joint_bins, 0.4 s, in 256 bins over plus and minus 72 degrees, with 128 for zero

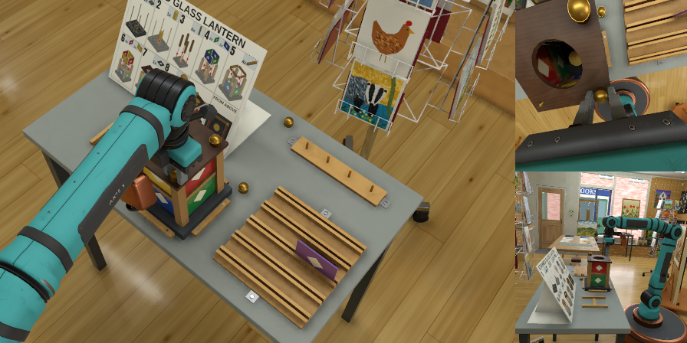R joints -13 -14 104 0 89 -167, 502 99 214, 0 0 -100, 0 -100 0, 25. Camera 78 -397 1172, 46 32 -83, 62 -78 4

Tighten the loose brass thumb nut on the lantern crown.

128 128 128 128 128 147 0
